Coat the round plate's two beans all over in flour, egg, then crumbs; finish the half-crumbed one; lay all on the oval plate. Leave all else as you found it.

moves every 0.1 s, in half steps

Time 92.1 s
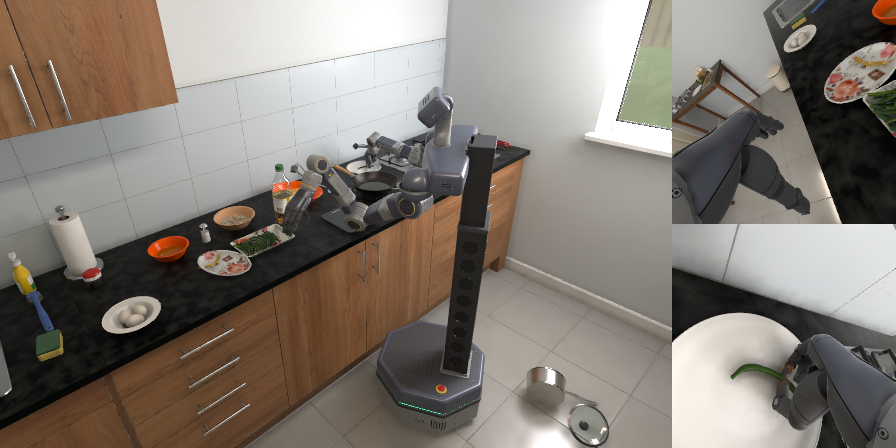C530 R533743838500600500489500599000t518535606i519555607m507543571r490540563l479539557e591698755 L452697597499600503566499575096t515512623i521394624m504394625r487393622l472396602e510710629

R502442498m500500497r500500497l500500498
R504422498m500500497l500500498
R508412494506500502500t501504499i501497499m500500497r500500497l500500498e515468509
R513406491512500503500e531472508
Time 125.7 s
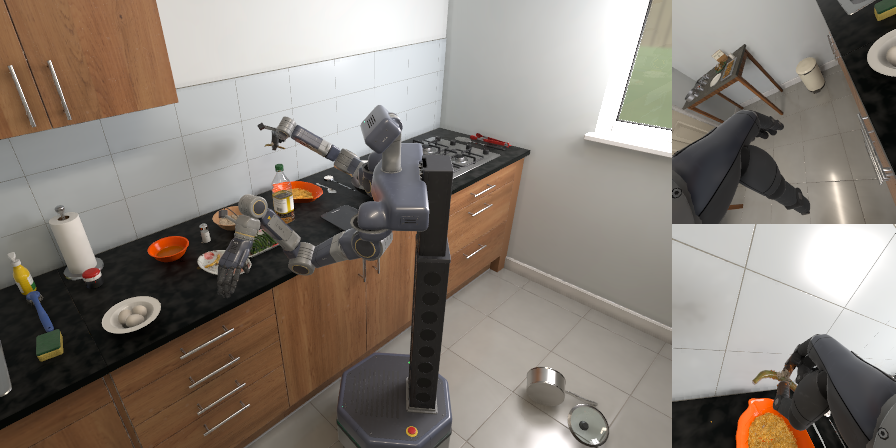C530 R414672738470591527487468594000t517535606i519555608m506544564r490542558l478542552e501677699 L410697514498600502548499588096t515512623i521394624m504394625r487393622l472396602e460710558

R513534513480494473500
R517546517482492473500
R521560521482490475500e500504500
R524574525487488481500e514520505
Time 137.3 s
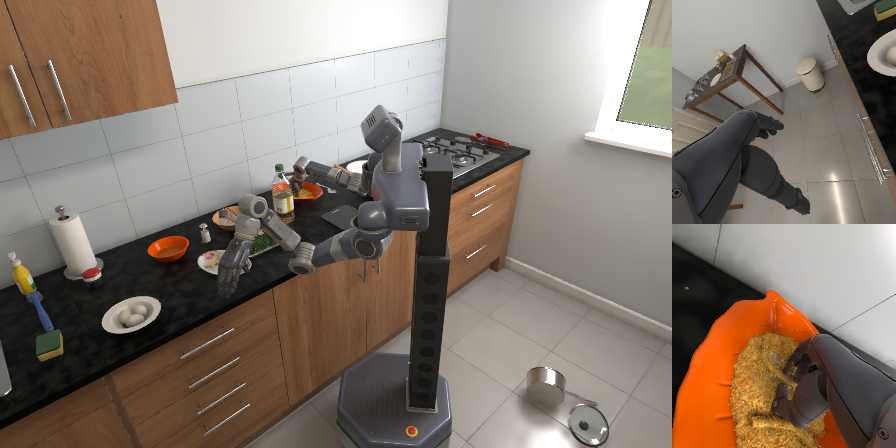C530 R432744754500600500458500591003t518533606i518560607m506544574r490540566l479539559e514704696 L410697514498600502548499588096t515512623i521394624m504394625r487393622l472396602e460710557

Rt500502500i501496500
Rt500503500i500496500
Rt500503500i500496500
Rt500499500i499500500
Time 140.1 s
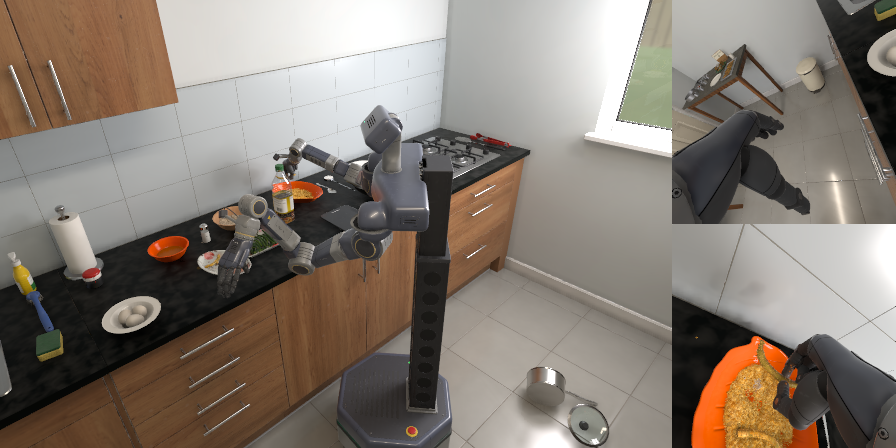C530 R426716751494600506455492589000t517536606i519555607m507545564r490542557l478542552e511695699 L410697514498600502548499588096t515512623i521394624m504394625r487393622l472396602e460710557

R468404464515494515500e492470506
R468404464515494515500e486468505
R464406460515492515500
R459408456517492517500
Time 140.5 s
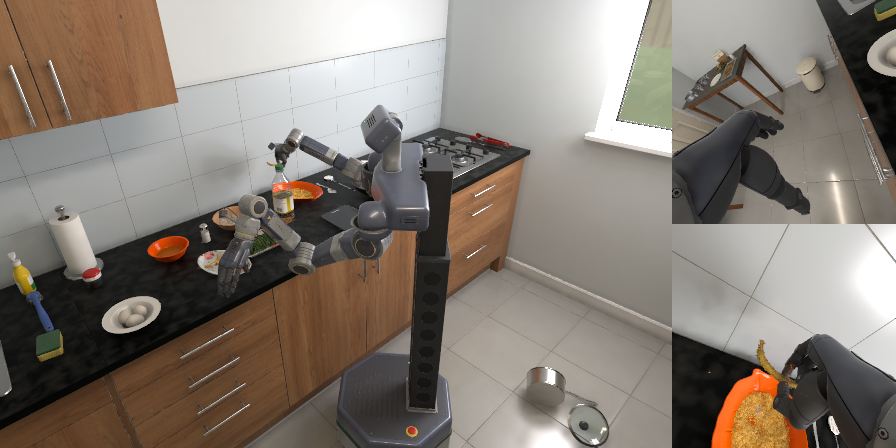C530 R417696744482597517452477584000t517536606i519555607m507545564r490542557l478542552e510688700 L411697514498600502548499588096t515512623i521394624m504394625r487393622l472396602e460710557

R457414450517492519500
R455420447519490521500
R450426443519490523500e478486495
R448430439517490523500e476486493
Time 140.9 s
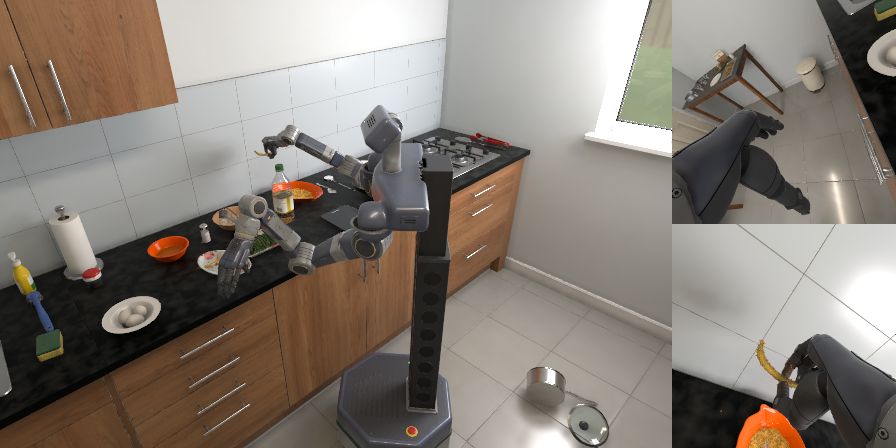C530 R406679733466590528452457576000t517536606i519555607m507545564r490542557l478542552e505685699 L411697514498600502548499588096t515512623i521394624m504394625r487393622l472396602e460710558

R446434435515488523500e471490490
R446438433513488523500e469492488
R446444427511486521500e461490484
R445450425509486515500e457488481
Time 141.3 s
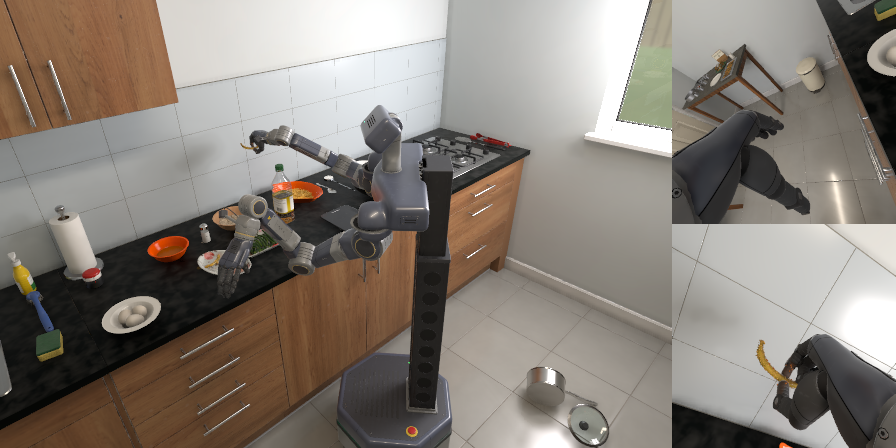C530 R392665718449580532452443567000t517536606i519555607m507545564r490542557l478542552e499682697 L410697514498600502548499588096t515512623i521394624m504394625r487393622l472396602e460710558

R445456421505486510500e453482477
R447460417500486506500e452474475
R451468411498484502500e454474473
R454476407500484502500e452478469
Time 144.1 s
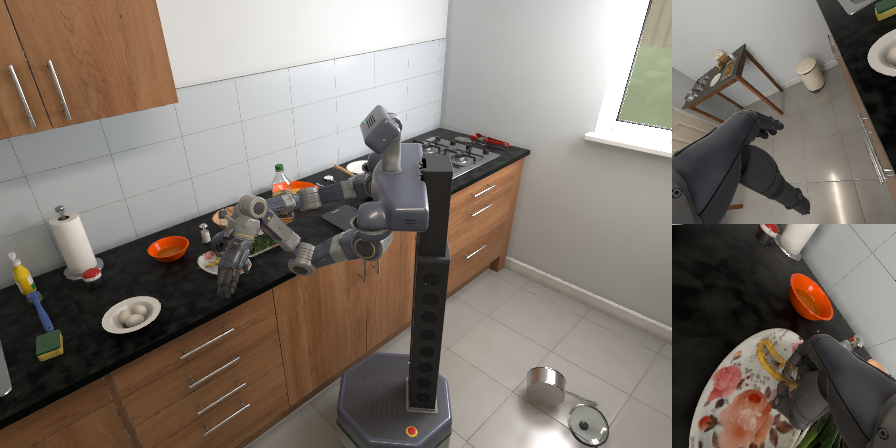C530 R376738602500600500404500529000t517536606i519555607m507545564r490542557l478542552e461696646 L410697513498600502548499588096t515512623i521394624m504394625r487393622l472396602e460710558

R504548498
R504530502
R502516502
hold
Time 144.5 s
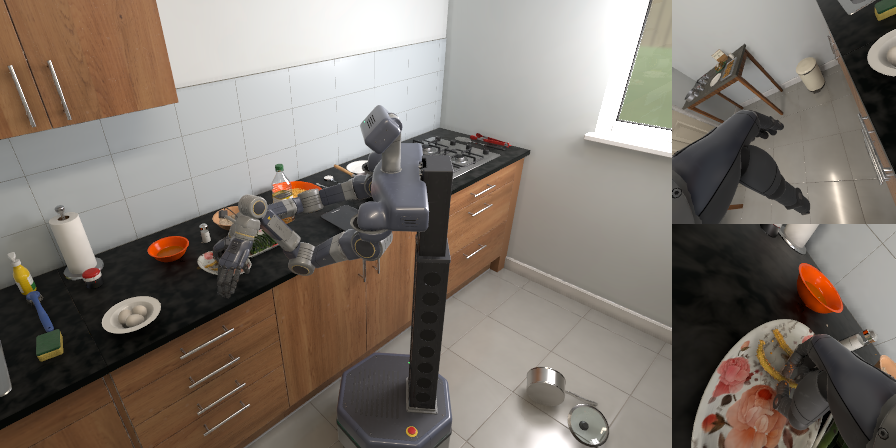C530 R376744602500600500404500529000t517536606i519555607m507545564r490542557l478542552e462698646 L410697513498600502548499588096t515512623i521394624m504394625r487393622l472396602e460710558

hold
hold
R502498500
hold
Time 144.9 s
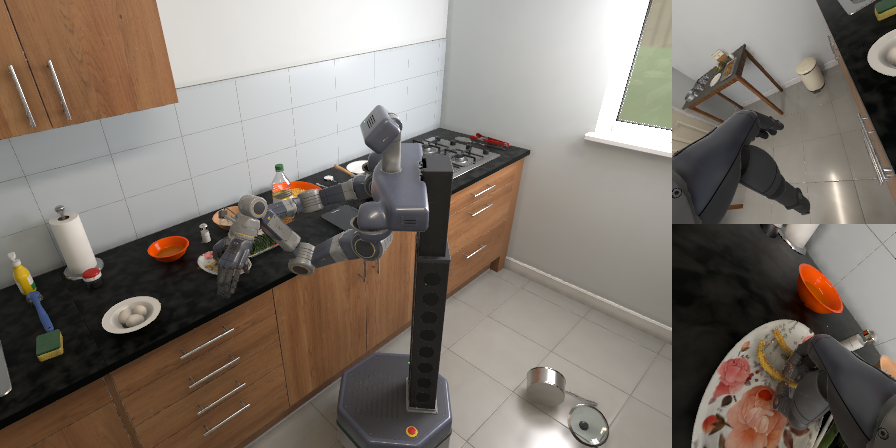C530 R376744602500600500404500529000t517536606i519555607m507545564r490542557l478542552e462698646 L410697513498600502548499588096t515512623i521394624m504394625r487393622l472396602e460710558

hold
R502498502
hold
hold
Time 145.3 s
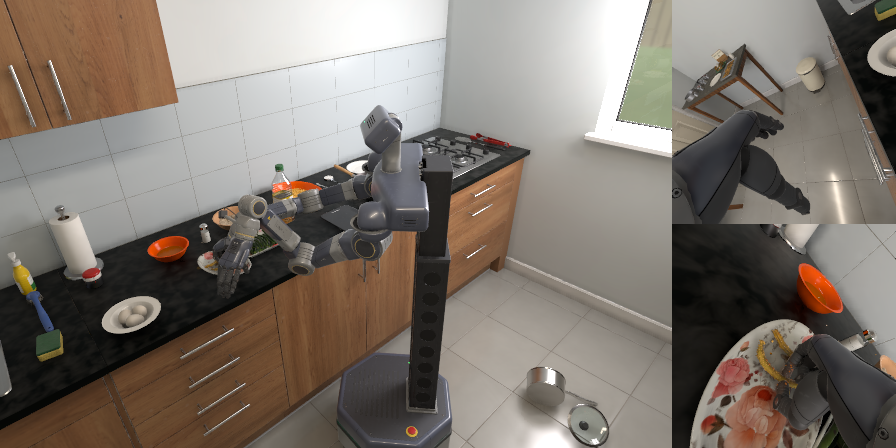C530 R376744602500600500404500529000t517536606i519555607m507545564r490542557l478542552e462698646 L410697513498600502548499588096t515512623i521394624m504394625r487393622l472396602e460710558

hold
Rt500502499i500498499
Rt500499500i500501500
Rt500498500i500502500
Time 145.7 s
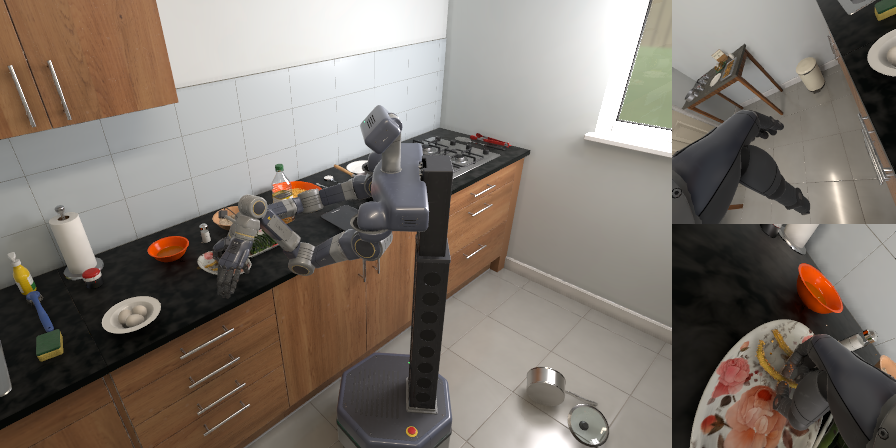C530 R376744602500600500404500529001t517535606i519556608m507545564r490542557l478542552e462698646 L410697513498600502548499588096t515512623i521394624m504394625r487393622l472396602e460710558

Rt500497501i500503500
Rt500496501i499504500
Rt500496500i499504500m500500501
Rt500499499i499504500m500499505r500500502l501498503
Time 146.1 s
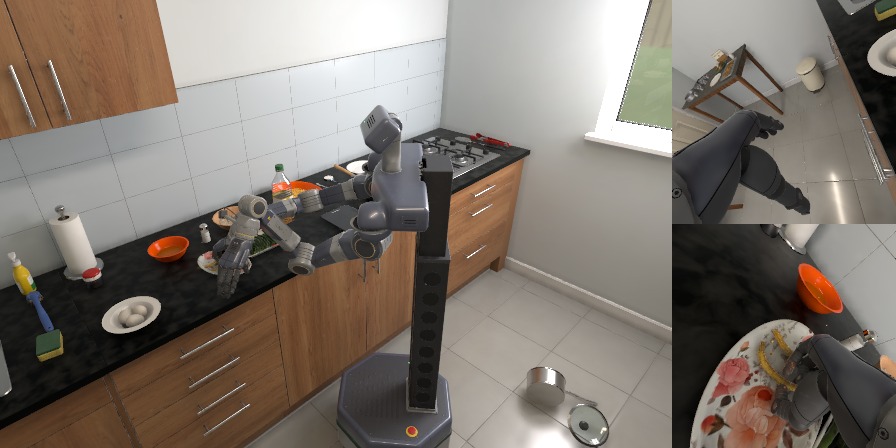C530 R376744602500600500404500529007t517531607i518561608m507545564r490542557l478542552e462698646 L410697513498600502548499588096t515512623i521394624m504394625r487393622l472396602e460710558

Rm500500506r500497504l500499503
R502488500m500500506r500498506l501497504
R502472500m500500505r500500504l500499504
R502450502m500499504r500501504l500499504
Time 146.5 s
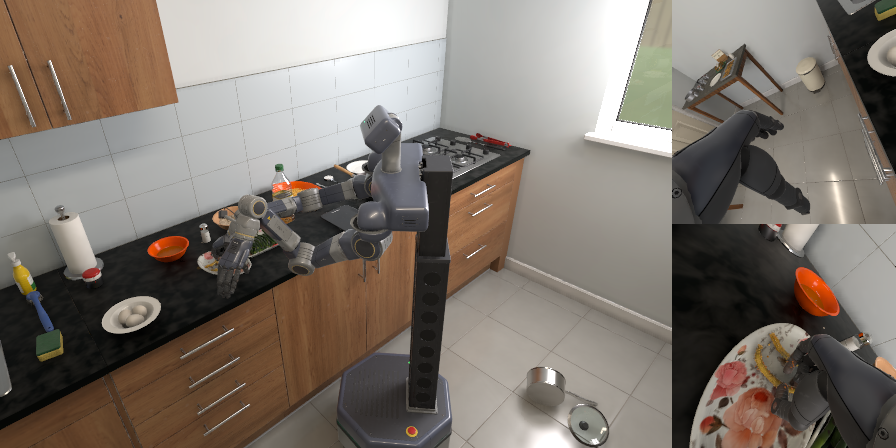C530 R376740602500600500404500529007t517531606i518563608m507544572r490541563l479539557e462697646 L410697513498600502548499588096t515512623i521394624m504394625r487393622l472396602e460710558

R504430502r500500502
R504414508498502504500r500500502
R507406520498504508500t500499501m500500501r500499501l501500501e495462522
R508402532499504512500r500500501e500462534
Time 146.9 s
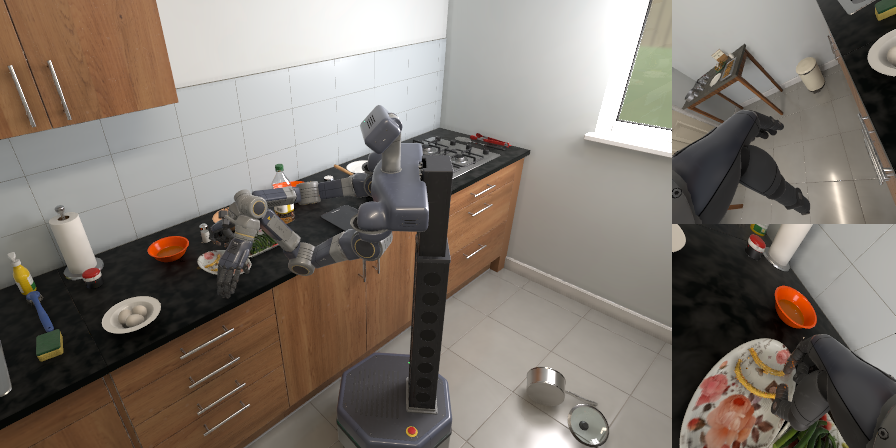C530 R376721605495600500405495531007t517531606i518563608m507543574r490540565l479539559e461691649 L410697513498600503548499588096t515512623i521394624m504394625r487393622l472396602e460710558

R510402539499506516500e506470540
R511402543497506520500e511476543
R511402545497506520500e510474539
R511404547497508520500e510474535
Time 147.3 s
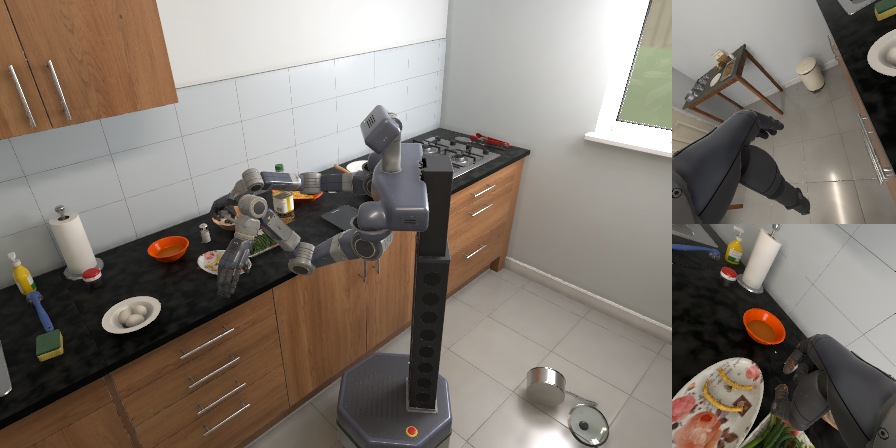C530 R378699615480598498408482536007t517531607i518563608m507543574r490541566l479539559e463684659 L410697513498600502548499588096t515512623i521394624m504394625r487393622l472396602e460710558

R513406551499508522500e512476535
R515410557499510524500e518482541
R516416563500510526500e523484545
R516422569500512528500e527490546
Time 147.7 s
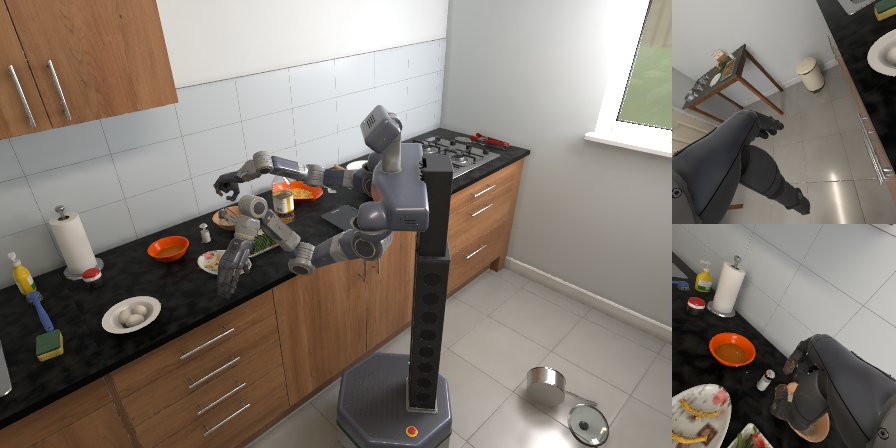C530 R380680628462592500416465542007t517531607i518563608m507543574r490541566l479539559e467680668 L410697513498600502548499588096t515512623i521394624m504394625r487393622l472396602e460710558

R518426573502512530500e529494544
R521430577502512530500e535496548
R523434579504514528500
R525440583503516524500
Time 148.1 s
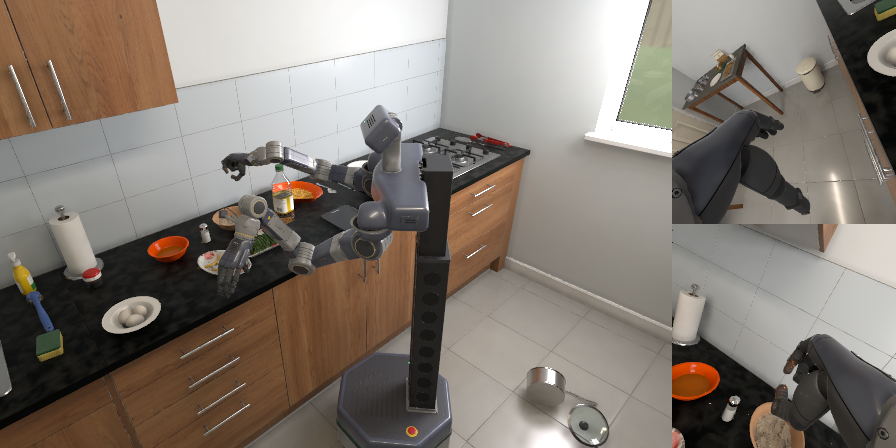C530 R383665646443582506430448550007t517531607i518563608m507543574r490541566l479539559e474679679 L410697513498600502548499588096t515512623i521394624m504394625r487393622l472396602e460710558

R525444585503516518500
R529450586503516510500e534488536
R533456588504516504500e534480534
R536466592504518502500e534488530
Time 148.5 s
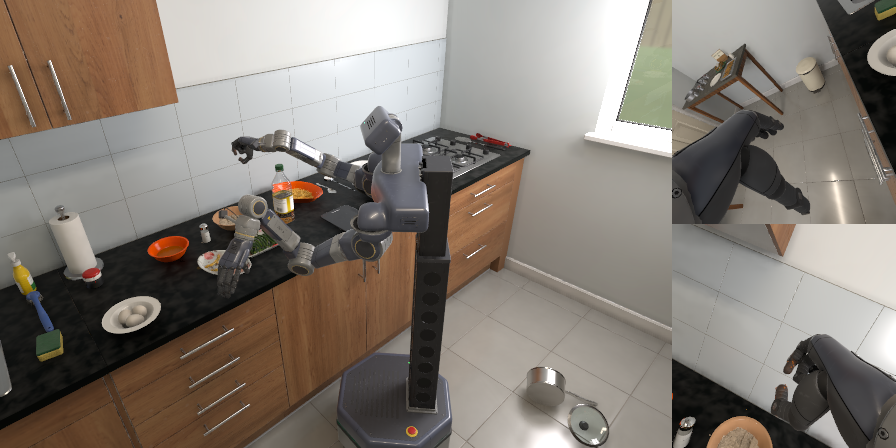C530 R390654666439578516441442556007t517531607i518563608m507543574r490541566l479539559e482677687 L410697513498600502548499588096t515512623i521394624m504394625r487393622l472396602e460710558

R540474592502518500500e536494528
R546486591502518500500e542502530
R552496591502520500500e544508529
R555508589502520498500e546516527
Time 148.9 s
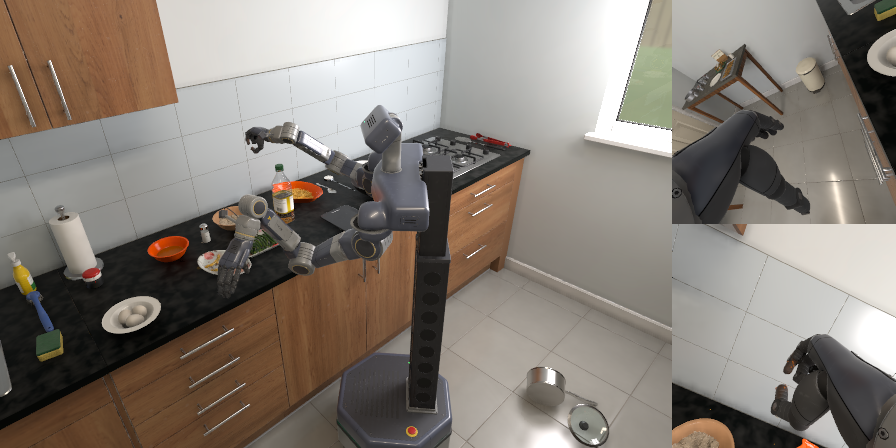C530 R400652687442578525449442563007t517531607i518563608m507543574r490541566l479539559e491677694 L411698514498600502548499588096t515512623i521394624m504394625r487393622l472396602e460710558

R557516583502518498500e552520527
R559526579502518498500e556526525
R561538577502518498500e557534521
R560544573498518492500e551534515
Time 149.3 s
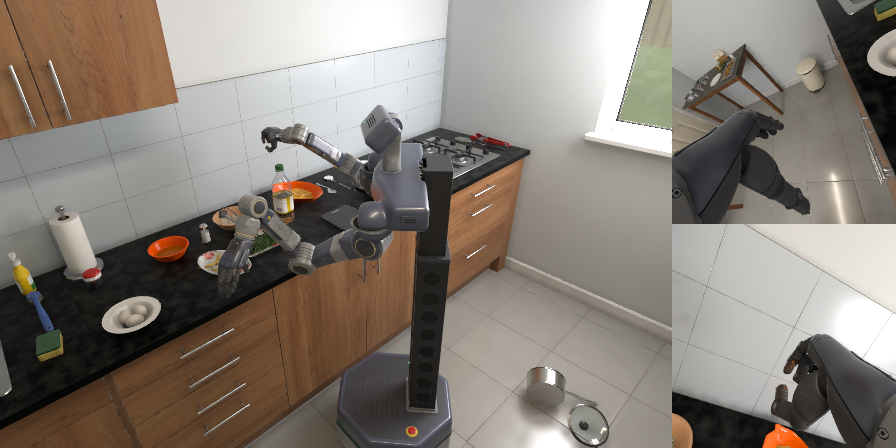C530 R413659705448578533457442569007t517531607i518563608m507543574r490541566l479539559e504683699 L411697514498600502548499588096t515512623i521394624m504394625r487393622l472396602e460710558

R560550567493516486500e547526511
R558556561489514483500e545522509
R558562559487514479500e541516508
R555566557483514477500
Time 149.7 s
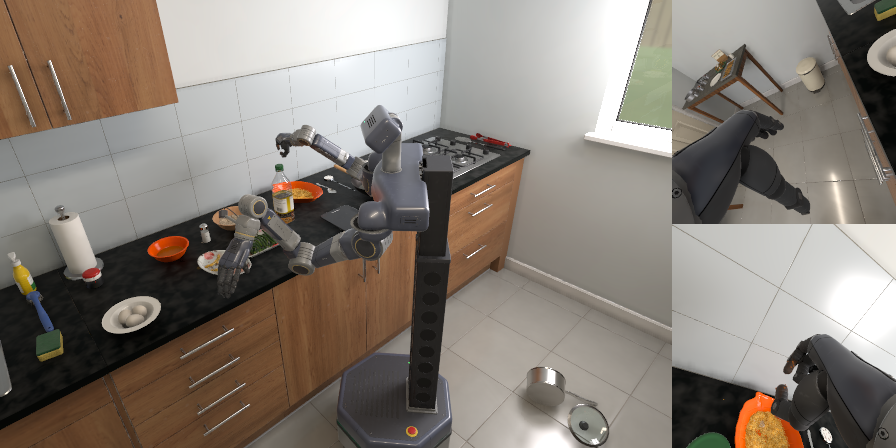C530 R426673720463588531458455579007t517531607i518563608m507543574r490541566l479539559e514688701 L410697514498600502548499588096t515512623i521394624m504394625r487393622l472396602e460710558

R553568553481514477500
R551572549481512477500
R549578545483510477500
R545584541483510481500e528524496
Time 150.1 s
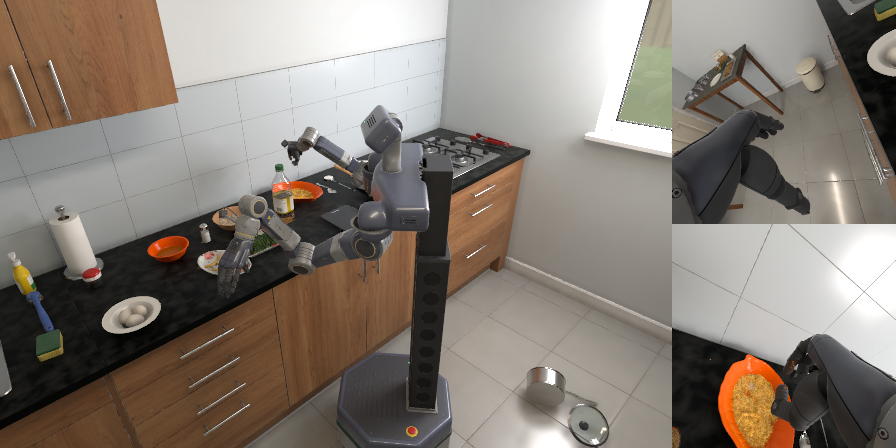C530 R437691730481596520459474588007t517531607i518563608m507543574r490541566l479539559e521694701 L410697514498600502548499588096t515512623i521394624m504394625r487393622l472396602e460710558

R540588536483510483500e528528494
R536592532485508485500e521532491
R534594530485508487500e519536487
R532592528485508489500e517534487
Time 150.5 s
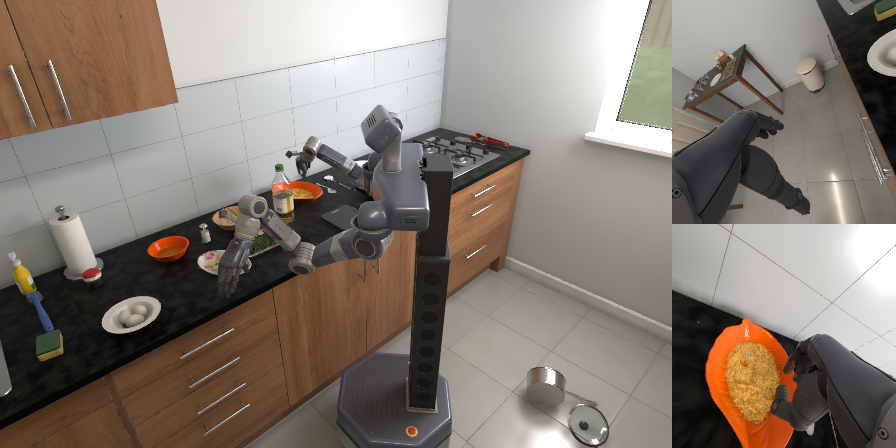C530 R445712737493599508463490592007t517531607i518563608m507543574r490541566l479539559e527701699 L410697514498600502548499588096t515512623i521394624m504394625r487393622l472396602e460710557

R530588526485506489500
R527574522489504489500
R521552515494504492500
R512530507496502496500
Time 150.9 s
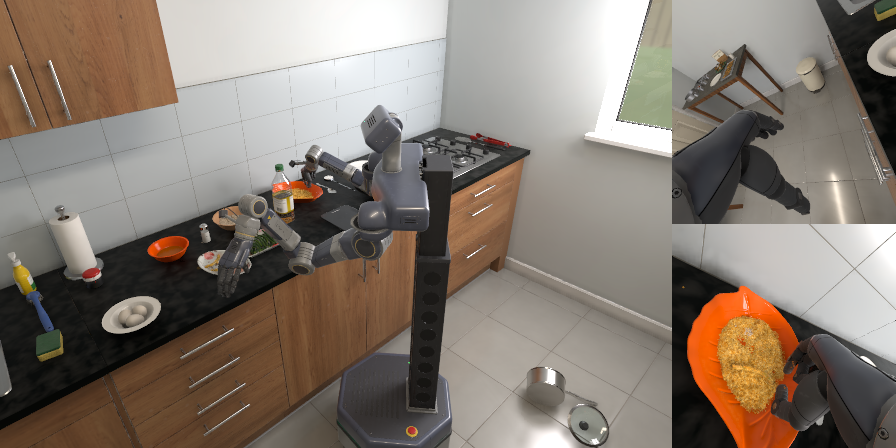C530 R450727742500600500466499594007t517531607i518563608m507543574r490541566l479539559e529707697 L410697514498600502548499588096t515512623i521394624m504394625r487393622l472396602e460710558

hold
hold
hold
hold
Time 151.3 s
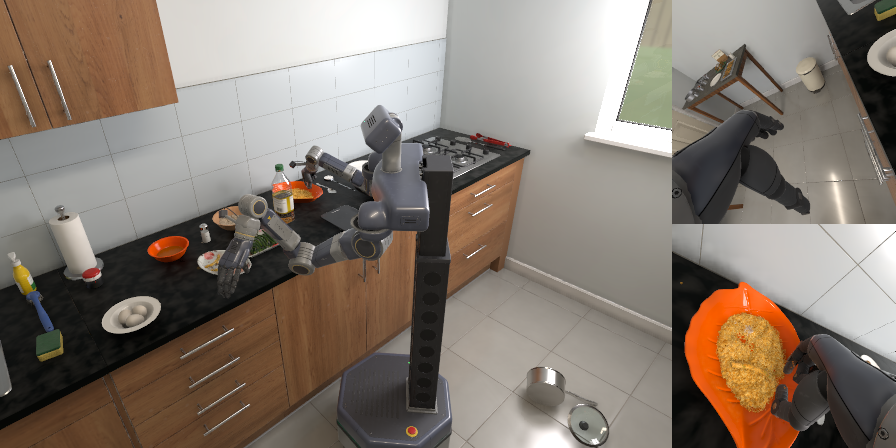C530 R451727742500600500466500594007t517531607i518563608m507543574r490541566l479539559e530707696 L410697514498600502548499588096t515512623i521394624m504394625r487393622l472396602e460710557

hold
R500496496
hold
hold
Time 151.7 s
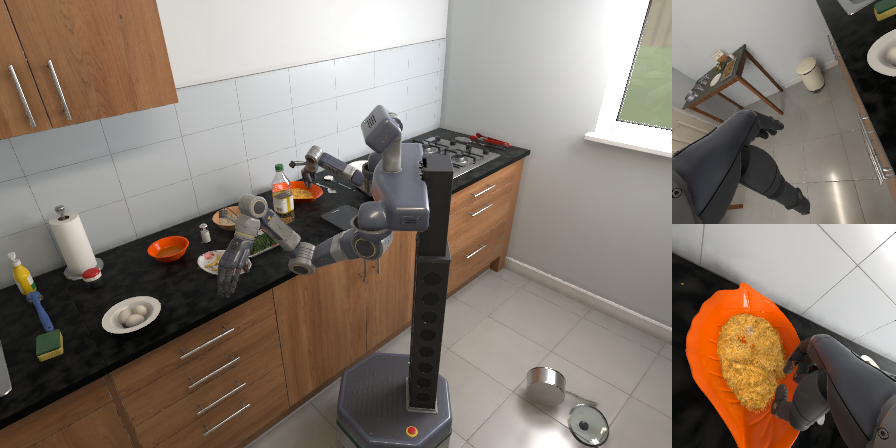C530 R450727742500600500466500594007t517531607i518563608m507543574r490541566l479539559e529707696 L410697514498600502548499588096t515512623i521394624m504394625r487393622l472396602e460710558

hold
hold
hold
hold
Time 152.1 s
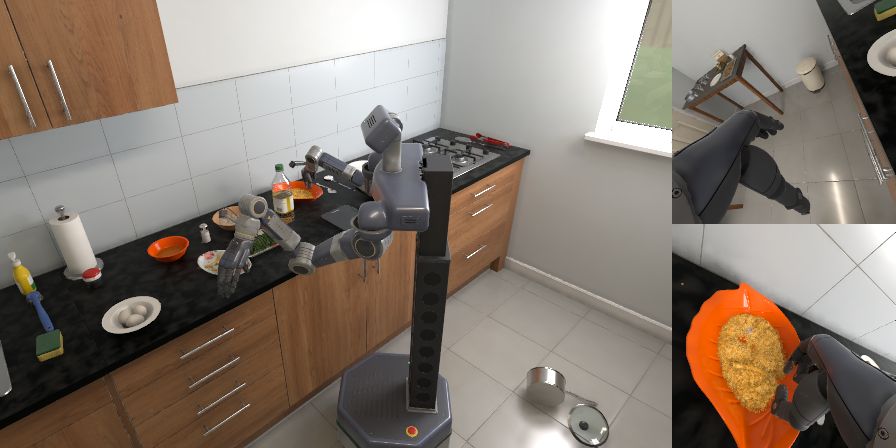C530 R450727742500600500466500594007t517531607i518563608m507543574r490541566l479539559e529707696 L410697514498600502548499588096t515512623i521394624m504394625r487393622l472396602e460710558

hold
hold
hold
R500506496500488500500t500497500i499503500
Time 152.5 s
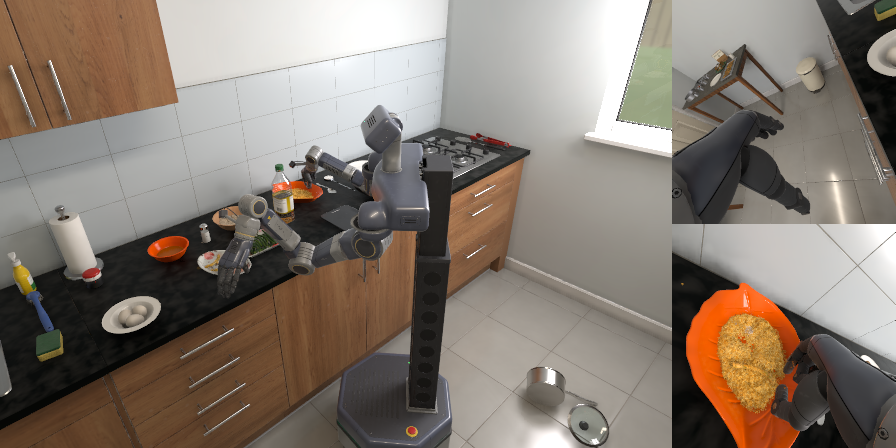C530 R450727742500600500465500594008t517531607i518563608m507543574r490541566l479539559e529707696 L410697514498600502548499588096t515512623i521394624m504394625r487393622l472396602e460710558

R496512494500476500500
R494516496500468500500i500503500
R494518496500466500500e518504497
R494520494500464502500
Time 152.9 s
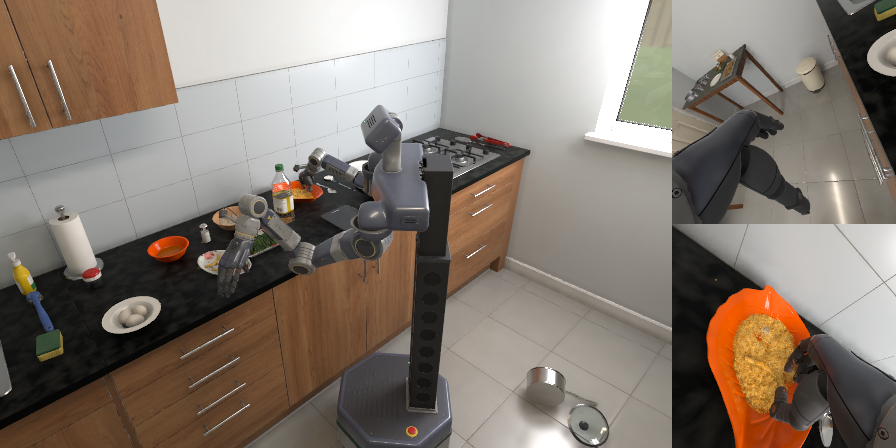C530 R448732741500600500443500582012t517528607i518566608m507543574r490541566l479539559e532709696 L410697514498600502548499588096t515512623i521394624m504394625r487393622l472396602e460710558

R494522494500466502500
R490536495500474500500
R488546495500482500500
R490542495
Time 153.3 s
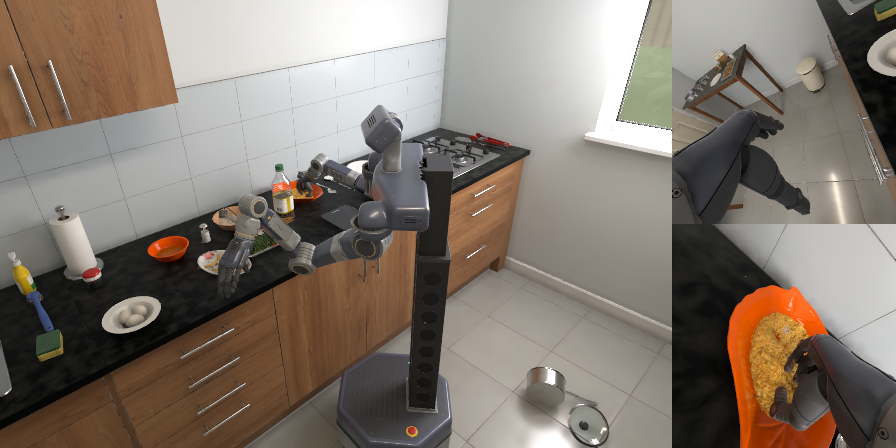C530 R446740740500600499429501571012t517528607i518566608m507543574r490541566l479539559e534712693 L410697514498600502548499588096t515512623i521394624m504394625r487393622l472396602e460710557

R496528496
R500512498
R500502502
R497502510500500500500
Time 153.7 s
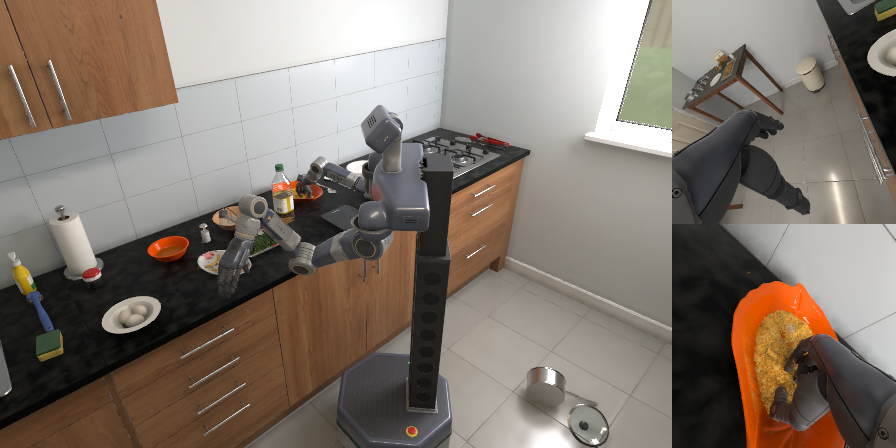C530 R445743741500600500429500571012t517528607i518566607m507543574r490541566l479539559e533714692 L411697513498600502548499588096t515512623i521394624m504394625r487393622l472396602e460710557

R493500514
R493500514
R495498514i499501501
R495496512
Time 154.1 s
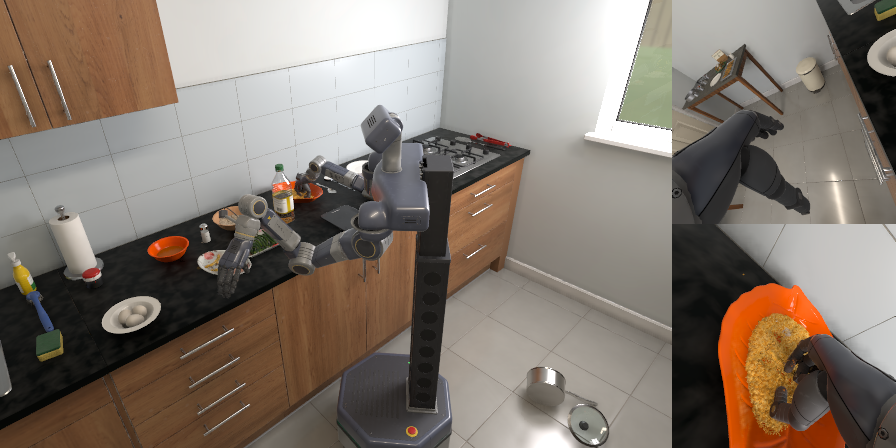C530 R443743744500600500429500571012t517528607i518565607m507543574r490541566l479539559e531712694 L411697513498600502548499588096t515512623i521394624m504394625r487393622l472396602e460710558

R495494512i499502502
R498488506e496486508
R500484500
R500484498
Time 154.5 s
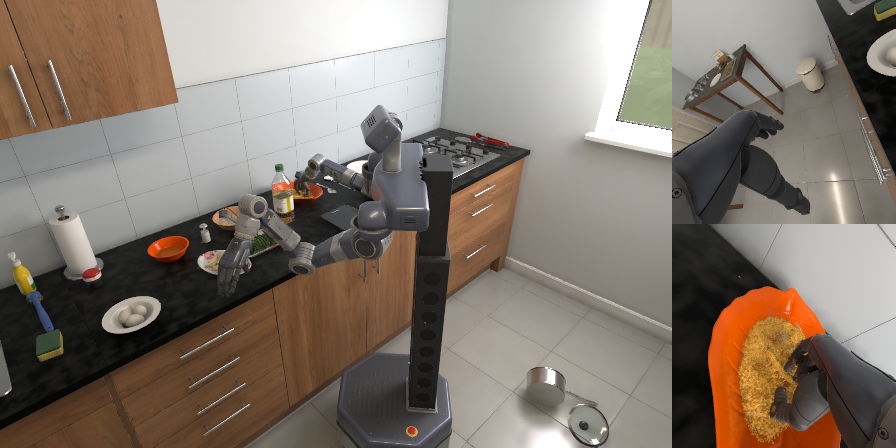C530 R442741746500600500429500571012t517528607i517567609m507543574r490541566l479539559e530710695 L410697514498600502548499588096t515512623i521394624m504394625r487393622l472396602e460710558

R500488496i500500499
hold
R502496498i500499499
hold
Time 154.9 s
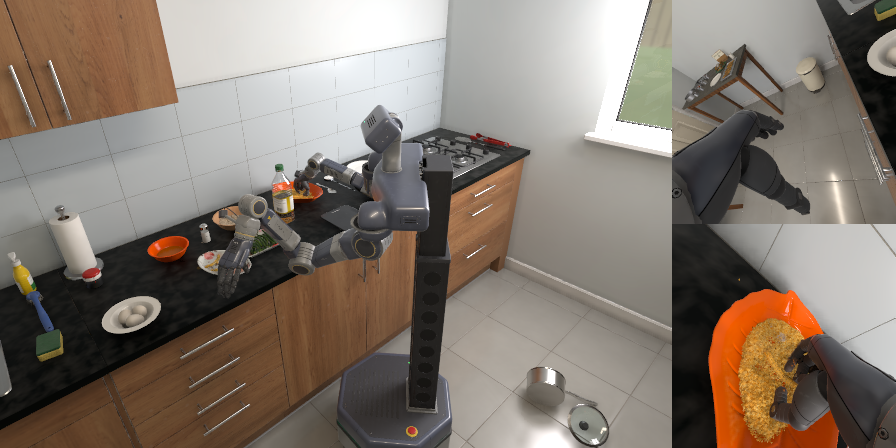C530 R442740746500600500429500571012t517528607i517566608m507543574r490541566l479539559e530709695 L410697514498600502548499588096t515512623i521394624m504394625r487393622l472396602e460710557

hold
hold
hold
hold
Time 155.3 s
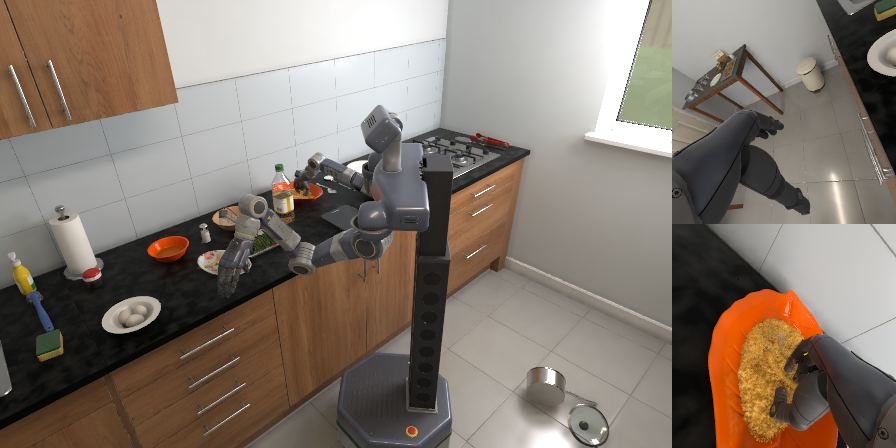C530 R442740746500600500429500571012t517528607i517566608m507543574r490541566l479539559e530709695 L410697514498600502548499588096t515512623i521394624m504394625r487393622l472396602e460710557

hold
hold
hold
hold
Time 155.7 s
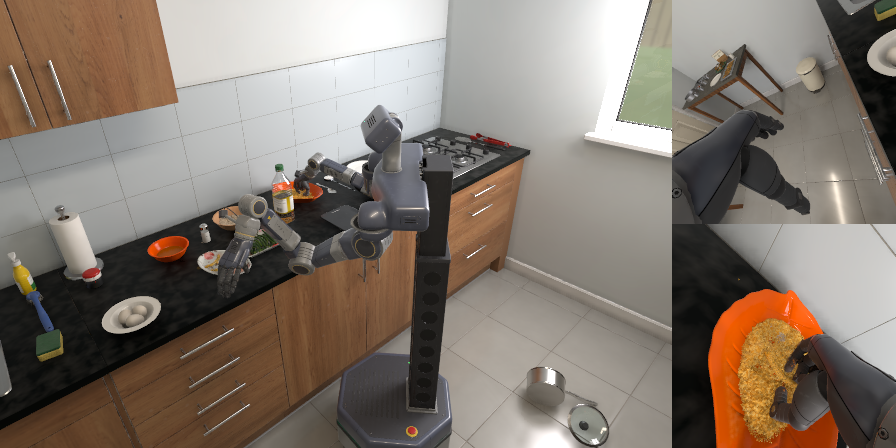C530 R442740746500600500429500571012t517528607i517566608m507543574r490541566l479539559e530709695 L410697514498600502548499588096t515512623i521394624m504394625r487393622l472396602e460710557

hold
hold
hold
hold
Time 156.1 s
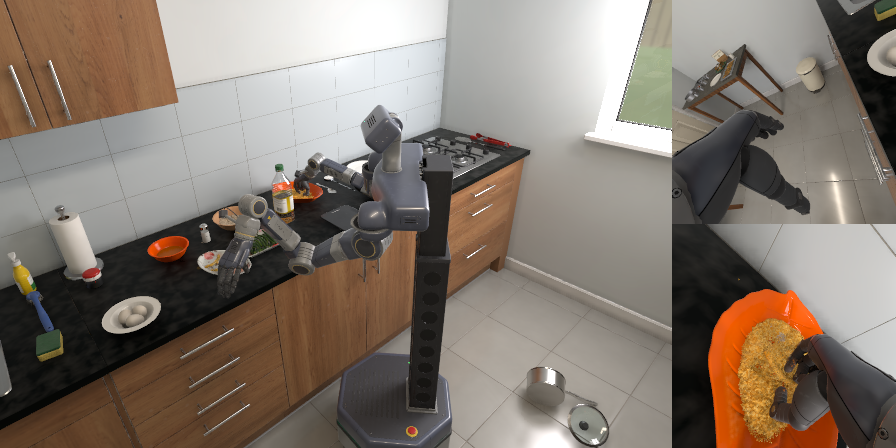C530 R442740746500600500429500571012t517528607i517566608m507543574r490541566l479539559e530709695 L410697514498600502548499588096t515512623i521394624m504394625r487393622l472396602e460710557

hold
hold
hold
hold
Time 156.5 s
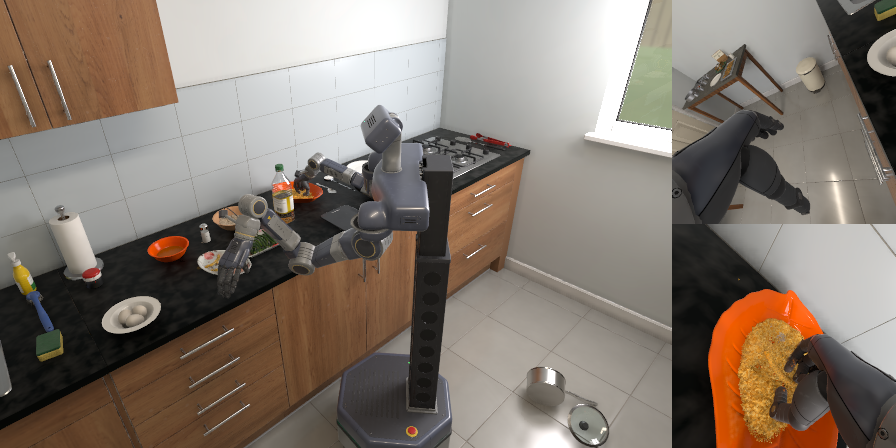C530 R442740746500600500429500571012t517528607i517566608m507543574r490541566l479539559e530709695 L410697514498600502548499588096t515512623i521394624m504394625r487393622l472396602e460710557

hold
hold
hold
hold
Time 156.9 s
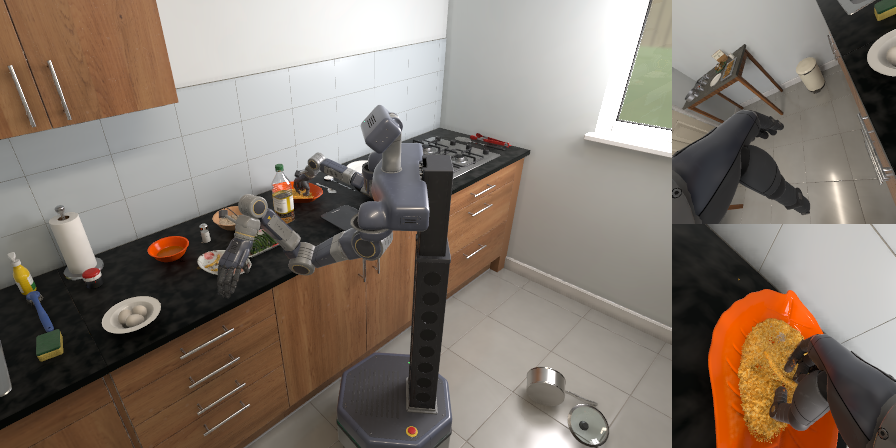C530 R442740746500600500429500571012t517528607i517566608m507543574r490541566l479539559e530709695 L410697514498600502548499588096t515512623i521394624m504394625r487393622l472396602e460710557

hold
hold
hold
hold
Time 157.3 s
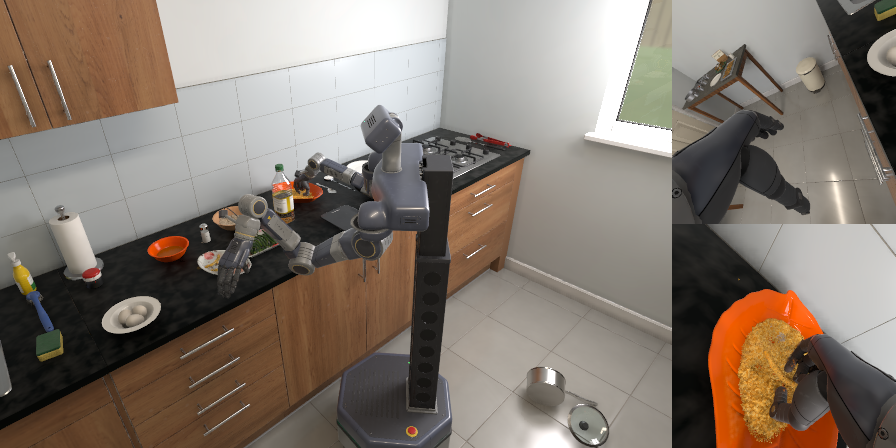C530 R442740746500600500429500571012t517528607i517566608m507543574r490541566l479539559e530709695 L410697514498600502548499588096t515512623i521394624m504394625r487393622l472396602e460710557

hold
hold
hold
hold
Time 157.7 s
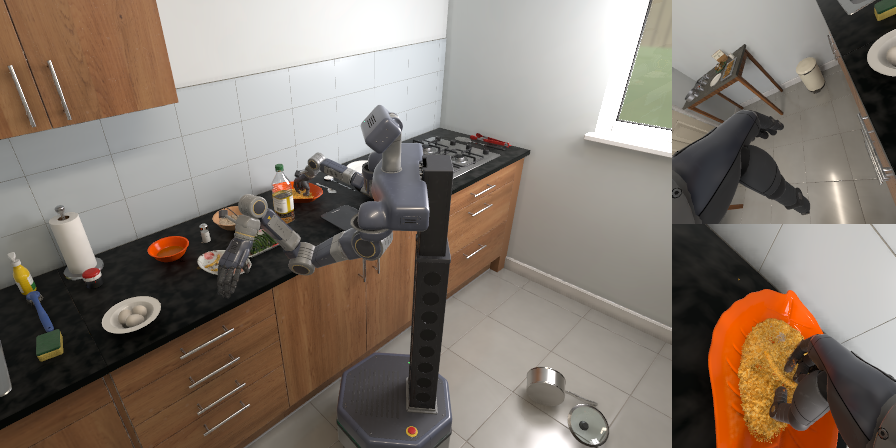C530 R442740746500600500429500571012t517528607i517566608m507543574r490541566l479539559e530709695 L410697514498600502548499588096t515512623i521394624m504394625r487393622l472396602e460710557

hold
hold
hold
hold
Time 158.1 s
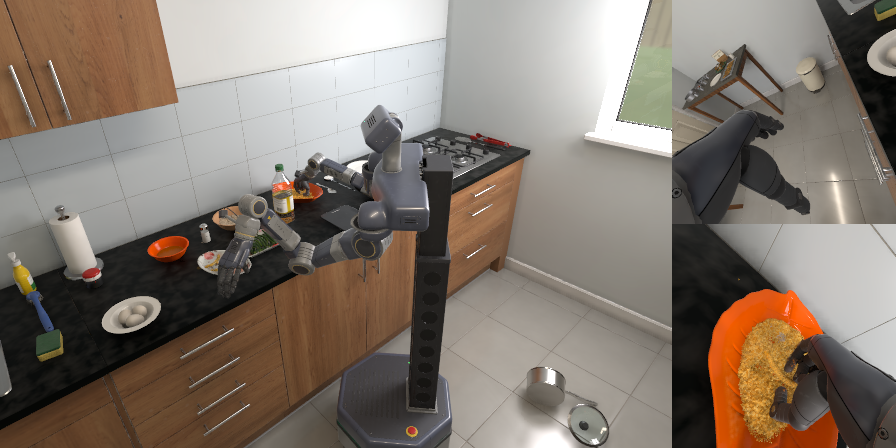C530 R442740746500600500429500571012t517528607i517566608m507543574r490541566l479539559e530709695 L410697514498600502548499588096t515512623i521394624m504394625r487393622l472396602e460710557

hold
hold
hold
hold
